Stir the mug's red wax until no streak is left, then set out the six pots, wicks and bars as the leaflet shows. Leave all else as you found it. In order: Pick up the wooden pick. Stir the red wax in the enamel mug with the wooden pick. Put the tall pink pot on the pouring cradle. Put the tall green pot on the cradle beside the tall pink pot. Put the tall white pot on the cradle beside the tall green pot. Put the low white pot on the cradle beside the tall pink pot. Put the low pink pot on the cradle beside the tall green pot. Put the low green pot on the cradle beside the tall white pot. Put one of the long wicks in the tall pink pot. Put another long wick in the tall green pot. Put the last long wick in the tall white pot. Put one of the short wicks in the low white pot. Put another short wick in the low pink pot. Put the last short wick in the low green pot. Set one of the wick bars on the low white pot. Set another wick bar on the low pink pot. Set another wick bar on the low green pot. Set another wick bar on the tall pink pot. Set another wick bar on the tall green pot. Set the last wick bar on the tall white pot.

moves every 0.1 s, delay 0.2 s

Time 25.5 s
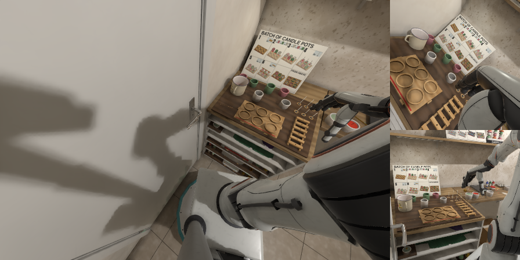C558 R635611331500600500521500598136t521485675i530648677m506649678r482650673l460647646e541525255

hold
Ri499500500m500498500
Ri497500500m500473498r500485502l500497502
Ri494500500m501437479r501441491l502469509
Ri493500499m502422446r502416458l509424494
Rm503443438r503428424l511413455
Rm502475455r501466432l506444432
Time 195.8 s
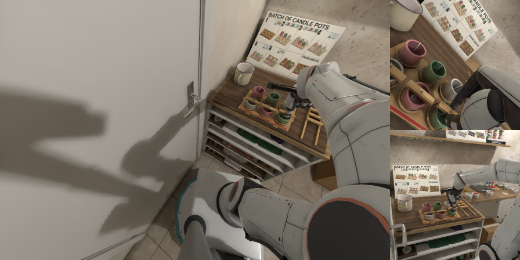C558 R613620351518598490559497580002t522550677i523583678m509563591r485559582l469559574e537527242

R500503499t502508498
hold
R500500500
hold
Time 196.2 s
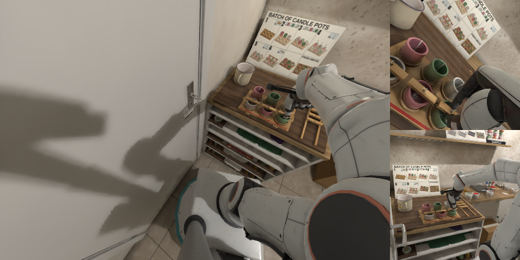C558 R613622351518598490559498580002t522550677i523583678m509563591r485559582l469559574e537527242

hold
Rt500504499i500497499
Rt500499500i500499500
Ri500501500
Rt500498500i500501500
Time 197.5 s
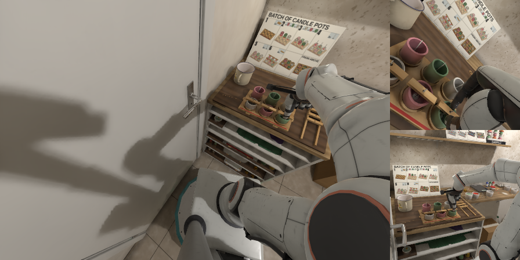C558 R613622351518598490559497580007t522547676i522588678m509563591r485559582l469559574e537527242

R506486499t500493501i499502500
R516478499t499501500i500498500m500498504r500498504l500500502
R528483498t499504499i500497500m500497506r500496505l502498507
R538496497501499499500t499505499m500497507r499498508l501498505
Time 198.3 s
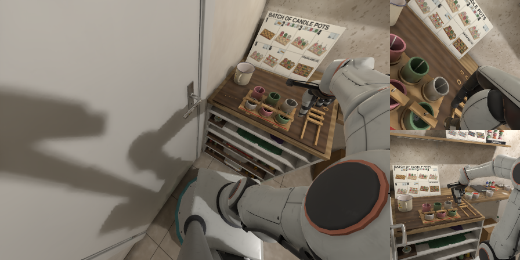C558 R631616349518598491558497581009t522545676i522589678m509560601r486557590l469557579e540526251

R543514496l500500502
R540520496m500500502l500500502
R529518497
R514509498501500498500l501499501
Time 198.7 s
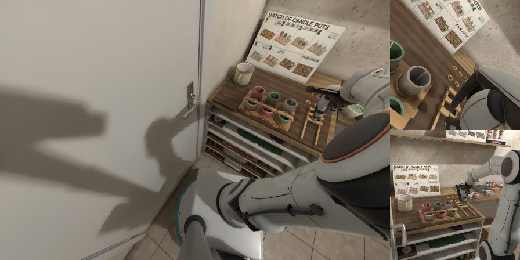C558 R649622348519598493557495582009t522545676i522589678m509561605r486557593l469557582e550526261

Rl501499501
hold
Rl501499501
hold
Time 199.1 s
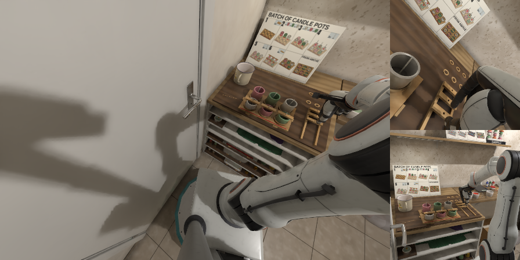C558 R655626348520598493557494582009t522545676i522588678m509561605r486557594l469556584e552526262

R500501500
R500508500
R499516499
R499517499500499500500
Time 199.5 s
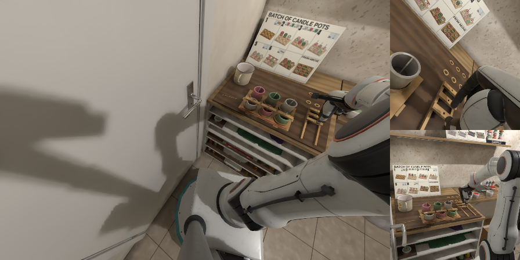C558 R655626348520598493557494582009t522545676i522588678m509561605r486557594l470555584e553526263

R499512499
R500506499
R500501500
hold
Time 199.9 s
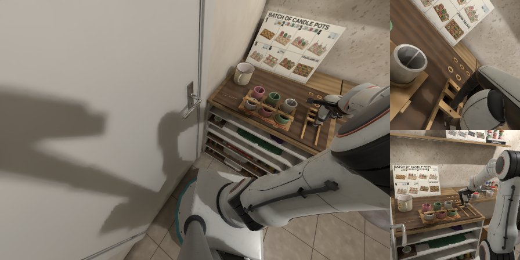C558 R655633347520598493556494582009t522545676i522588678m509561605r486557594l470555584e555526264

hold
Rt500502500i500497500
Rt500504500i500495500
Ri500495500
Rt499504500i500495500
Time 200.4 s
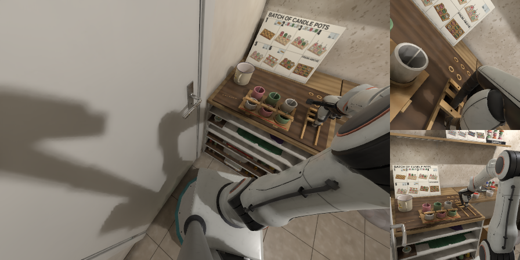C558 R655633348520598493556494582006t522547676i522586678m509561605r486557594l470555584e555526264

Rt499503500
Rt500501500i500498499
Rt501504499i501494498m500500497r500501497l500501498
Rt501505498m500499495r500500496l501500496
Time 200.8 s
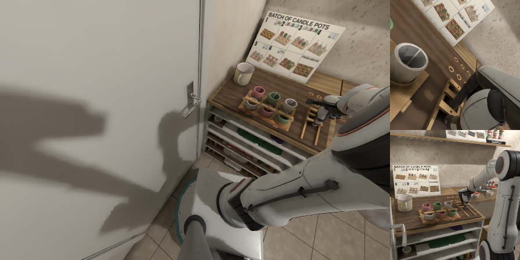C558 R655633348520598493556494582002t521549677i522583679m509561605r486557594l470555584e555526264

Rt501507498i501494498m500500495r500500496l501501496
R499497500m500500495r500500496l501501496
R498491500m500500495r500500496l501501496
R494477504r500501496l500501497
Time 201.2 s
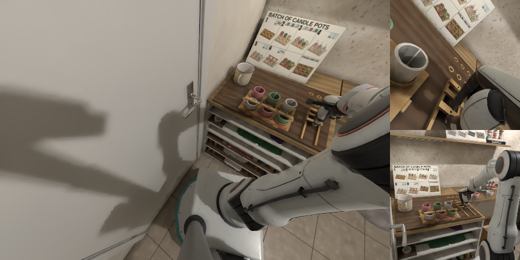C558 R655632348520598493556494582002t522549676i523582678m509562600r486557589l470556580e555526264

R488464508m500500496r500501496l500501497
R481457512m500500496r500501496l500501497
R476457516
R469464521m500501497r499502498l500501498
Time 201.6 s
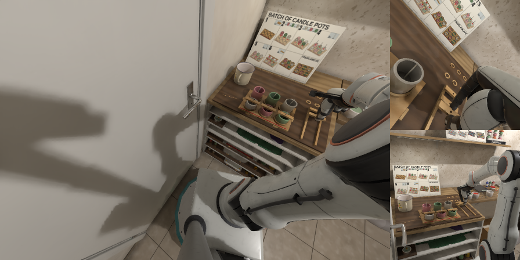C558 R650619351521598494556493582002t522549676i523582678m509562595r486558584l470558576e549525260

R464474526
R459487529
R457495530
R456499530
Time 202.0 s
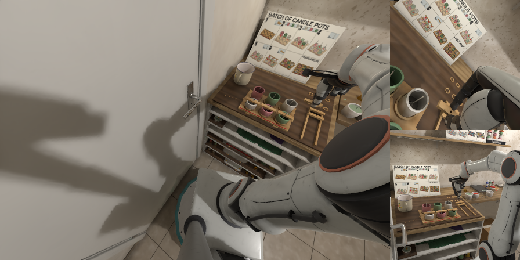C558 R635608361521598493557493582002t522549676i523582678m509563592r486559582l469559574e545525256

R456499529
R456500529
R457500529
R457500530
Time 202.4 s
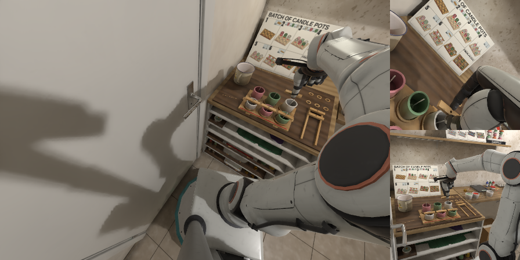C558 R616607374521598493557494582002t522549676i523582678m509563592r486559582l469559574e545525257

R457499530
R456500529
R460499527
R475499517
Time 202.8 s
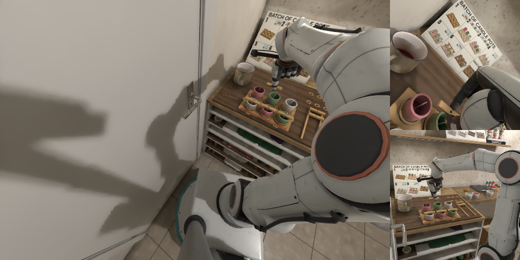C558 R597607387521598493557494582002t522549676i523582678m509563592r486559582l469559574e547526263

R492499505
hold
hold
hold
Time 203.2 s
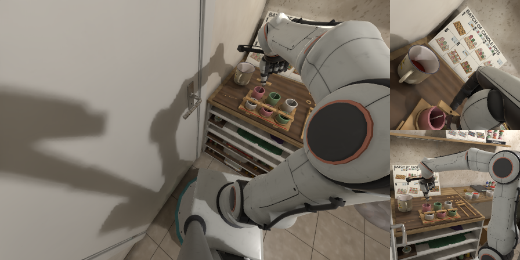C558 R591607392520598493557494582002t522549676i523582678m509563592r486559582l469559574e547526266

hold
R501500498
hold
hold
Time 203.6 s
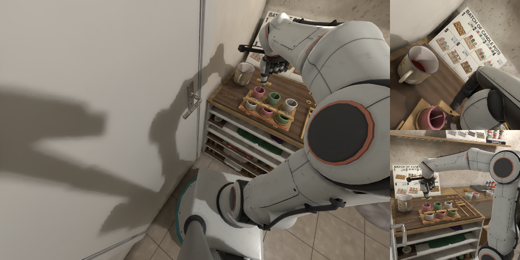C558 R591607392520598493556494582002t522549676i523582678m509563592r486559582l469559574e547526266

hold
R499503499499501501500
R498507499498502502500
R499509499498502501500
R500507499
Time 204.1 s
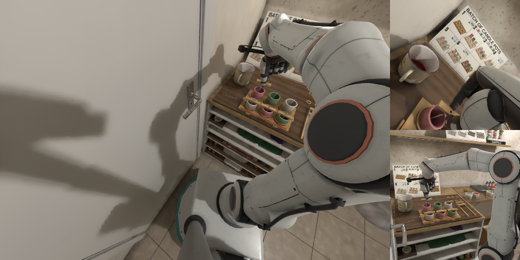C558 R590609392519598492558496582002t522549676i523582678m509563592r486559582l469559574e547526267

R500506499
R500506499
R500506499
R500506499
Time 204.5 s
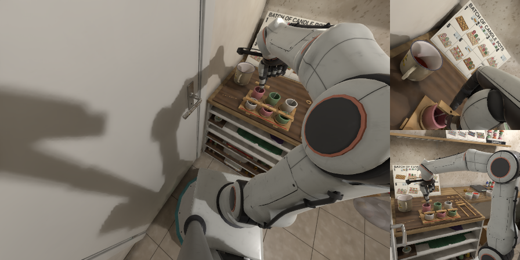C558 R590612391518598490559497581002t522549676i523582678m509563592r486559582l469559574e547526268

hold
hold
hold
hold
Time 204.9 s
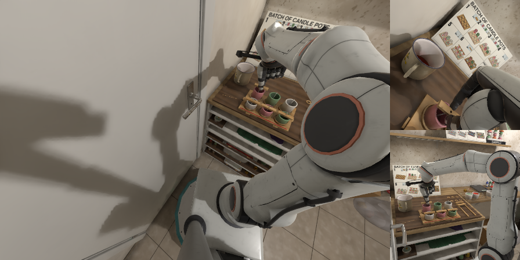C558 R590614391518598491558497581002t522549676i523582678m509563592r486559582l469559574e547526269

R501502500499500502500
R502505500498500503500
R502506499498500502500t502507498i500496499m500500499r500501499
R501505499
R500504499
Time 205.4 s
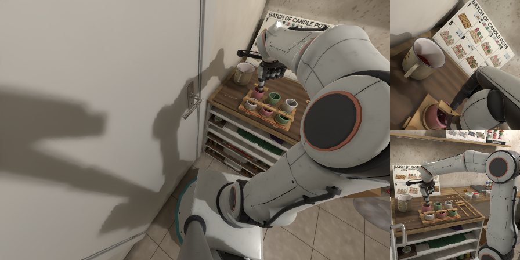C558 R590615392516598489558500581002t522549676i523582678m509563592r486559582l469559574e548526270

R500503499
R500501499
hold
hold
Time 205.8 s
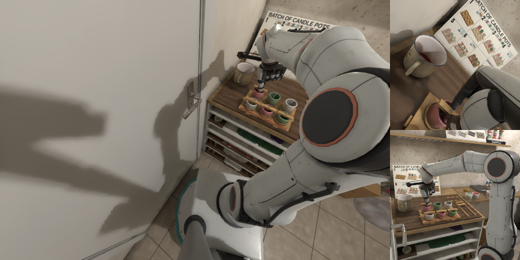C558 R591617391516598488558500581002t523550676i522583678m509563592r486560581l469559574e548527271

Rt500504499
Rt500501500i500498500
Rt500499500i500501500
Rt500499500i500502500
Rt500498500i500502500
Rt500497500i499503500
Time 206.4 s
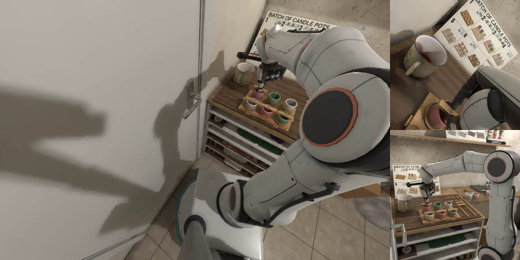C558 R591617391516598488558500581004t522549676i522584678m509563592r486560581l469559574e548527271

hold
hold
R500499499t501497500i500503500
R500494499
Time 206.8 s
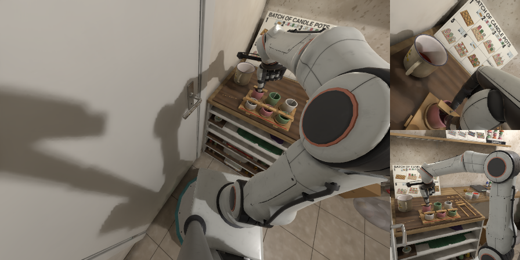C558 R591617391516598488558500581005t522547676i522585678m509563592r486560581l469559574e548527271

R502488498
R512478493t500499500m500500503r500499502l500499502
R523471487500500499500t499501500m500499507r500497505
R535476481m500500506r500496505l501496505
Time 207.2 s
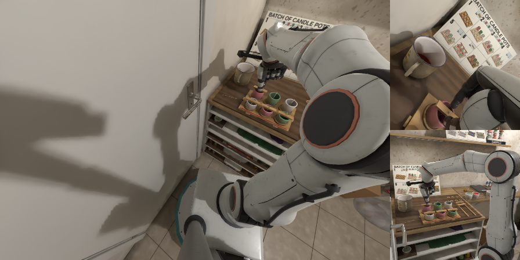C558 R591614391516598488558500581009t523545676i522588678m509563592r486560581l469559574e548526269

R543487477501500500500m500500503r500499508l501497505
R547496475501500499500t499500501m500500503r500500506l501499503
R546500476501500499500r500501505l501500503
R546502476501500499500m500500503r500500503l501500502
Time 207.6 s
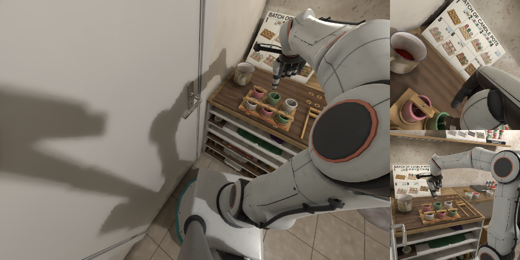C558 R607606383516598489558499581009t522546676i522588678m509562598r486557589l469555579e548526263

R547502475501500498500m499500503l500500502
R547502474501500498500m499500503r500500502l500500503
R547503474501500498500m500500503r500500501
R546505475502500498500m500500503
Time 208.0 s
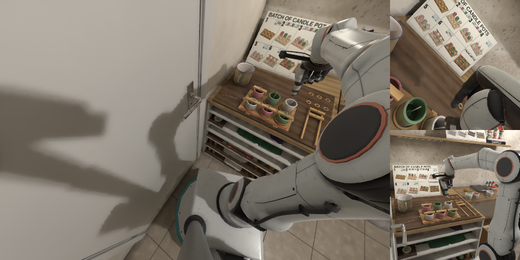C558 R628607373518598491558497582009t522545677i522588678m509562601r486557593l470555582e549526262

R545509476m500500503
R541518478
R537528480
R531537482
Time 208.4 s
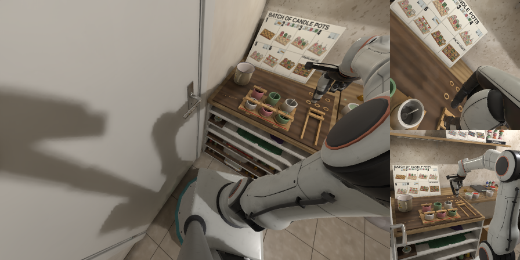C558 R648610362519598493557495582009t522545677i522588678m509562605r486557594l470555584e553526264

R525539485
R514525492
R504508497
hold
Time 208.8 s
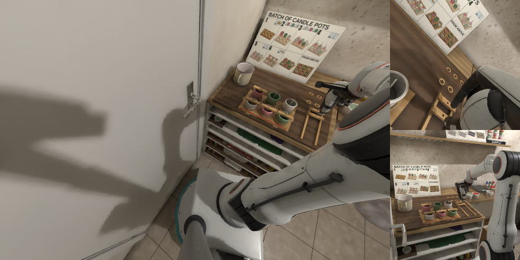C558 R660625355519598493557495582009t522545677i522588678m509562605r486557594l470555584e559527268

hold
hold
hold
R498499501
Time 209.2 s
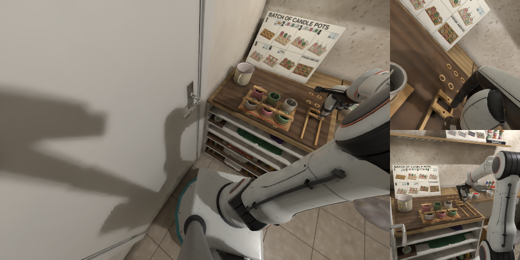C558 R661626355519598493557495582009t522545677i522588678m509562605r486557594l470555584e559527268

hold
hold
hold
R499508500
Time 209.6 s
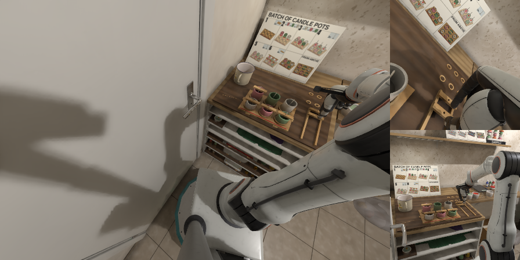C558 R661626356520598493557495582009t522545677i522588678m509562605r486557594l470555584e559527268

R500517500500499499500
R500518500
R499512499
R499505499501500500500
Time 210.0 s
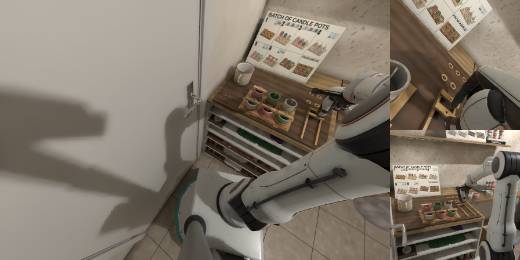C558 R661630356520598493557494582009t522545677i522588678m509562605r486557594l470555584e561528269

hold
hold
hold
Rt500506500i500495500
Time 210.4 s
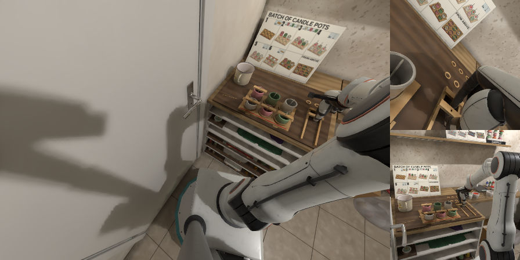C558 R661633356520598493557494582009t522545677i522588678m509562605r486557594l470555584e561528270

hold
Ri500495500
Rt500503499
Rt500506498i501494498m500500497r500500497l501501498
Rm500499495r500500496l501501496
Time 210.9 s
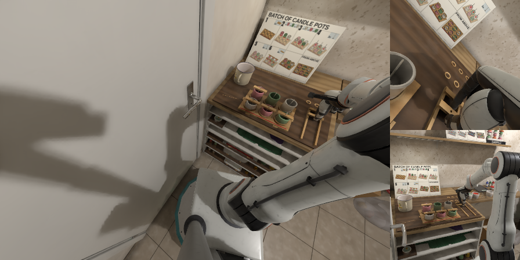C558 R661633356520598493557494582002t522550677i522585679m509562606r486557594l470555584e561528270

R499498500t500507498i501493498r500500496
R500495500m500500495r500500496l501501496
R497484501m500500495r500500496l501501497
R491468504r500500496l500501497
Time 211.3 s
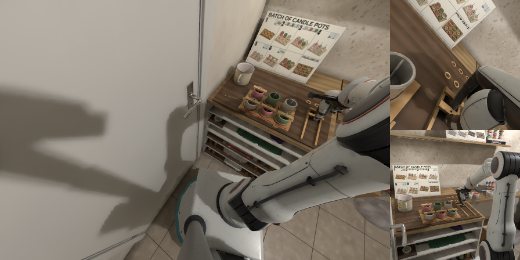C558 R660632356520598493557494582001t521550677i523583678m509561601r486557590l470556580e561528269

R482457508t501507498m500500496r500501496l500501497
R475456511m500500496r500501496l500501497
R467464515
R458476519m500501497r499501497l500501498
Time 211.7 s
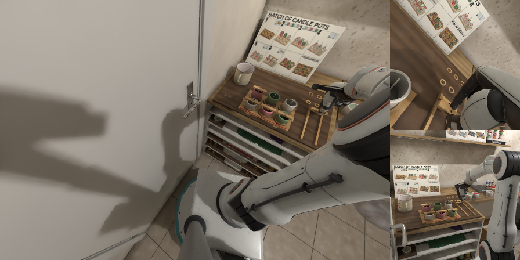C558 R655618358521598494557493582001t521551677i522583678m509562596r486558585l470558576e554526265

R452487521
R450493522m500501498r499502498
R450496523
R449497523
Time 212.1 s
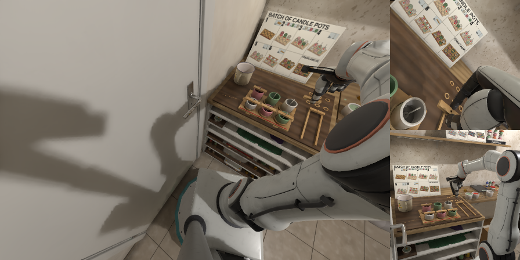C558 R637609367521598494557493582001t522551677i522584678m509563593r486558582l469559574e548525260

R449497523
R450497523
R461498518
R481499508
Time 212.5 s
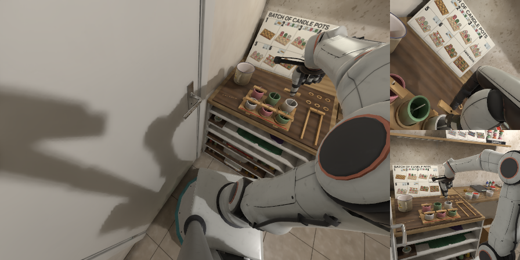C558 R615607377521598493557493582001t522551677i522584678m509563592r485560581l469559574e546525258

hold
hold
hold
hold
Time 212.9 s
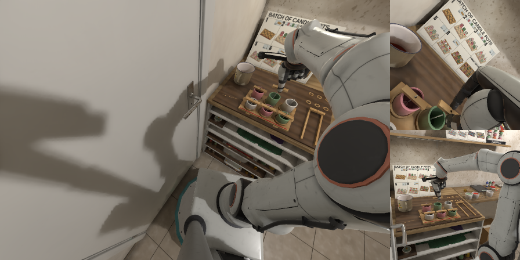C558 R608607380521598493557494582001t522551677i522584678m509563592r485560581l469559574e546525259

hold
R501500499
hold
hold
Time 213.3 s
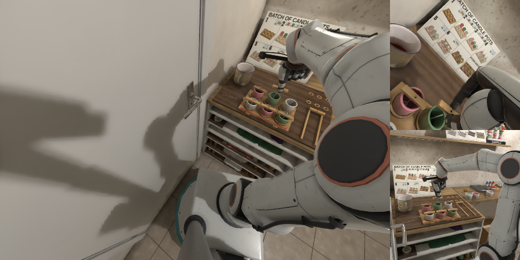C558 R608607380520598493557494582001t522551677i522584678m509563592r485560581l469559574e546525259

hold
R498504499501501500500
R497508498502501500500
R498509498
R500506499
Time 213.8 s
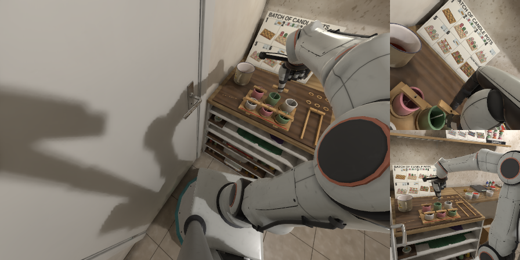C558 R607609380520598494557493582001t522551677i522584678m509563592r485560581l469559574e546525258

R500506499
R500507499
R500507499
R500506500
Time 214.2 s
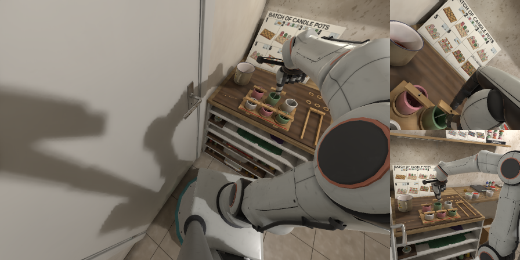C558 R607612380520598495558493581001t522551677i522584678m509563592r485560581l469559574e546525259

hold
hold
R500499499
hold
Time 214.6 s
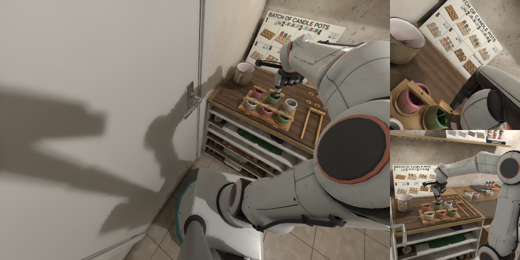C558 R607614380520598495558493581001t522551677i522584678m509563592r485560581l469559574e546525259

R500500499
R501502499499500502500
R501504498498500503500
R501505499
R500505499
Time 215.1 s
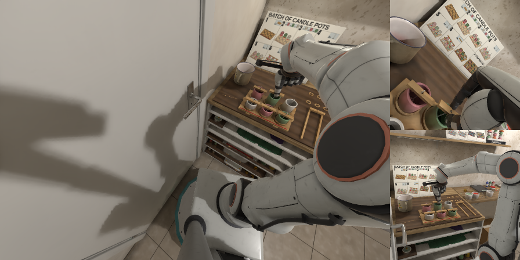C558 R607615380518598493558495582001t522551677i522584678m509563592r485560581l469559574e547525260

R500504499
R500503499
hold
hold
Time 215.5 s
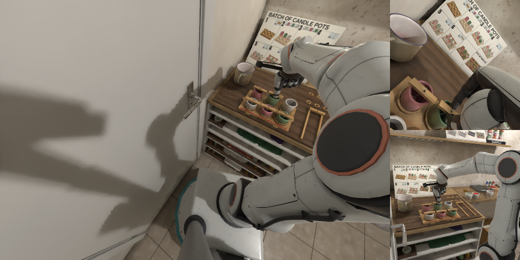C558 R607617380517598493558496582001t522551677i522584678m509563592r485560581l469559574e547525261

hold
Rt501503499i501496499
Rt500499500i500499500
Ri500501500
Rt500499500i500502500
Rt500498500i499503500
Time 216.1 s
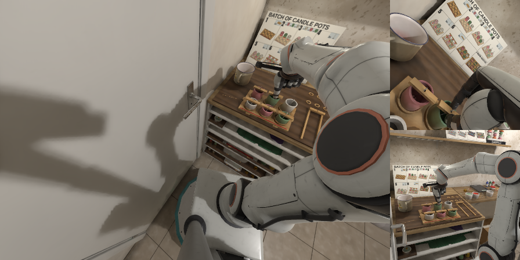C558 R607617380518598493558495582003t522550677i523584679m509563592r485560581l469559574e547525261

Rt500497500i499503500
Rt500495500i499504500
hold
Rt500495501i499504500
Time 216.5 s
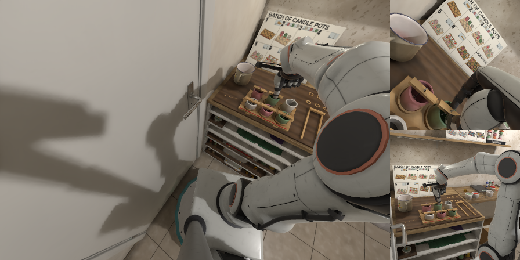C558 R607617380518598493558495582004t521549676i522586678m509563592r485560581l469559574e547525261

Rt500495501
R500498499t500494501i499504500r501500500l499500500
R500493499
R508484497
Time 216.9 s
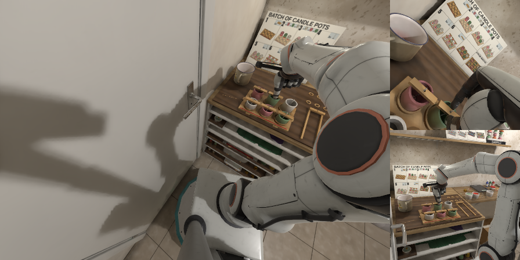C558 R607617380518598493558495582006t521548676i522588678m509563592r485560581l469559574e547525261

R522475494t500501500i500499500m499499514r500497512l501497511
R537477490t501507499i501495499m500499511r499498510l502497509
R547489487500500499500t500502500i500499500m500500512r499499510l502498509
R553499485t500504499i500496499m500500502r500500502l501500502
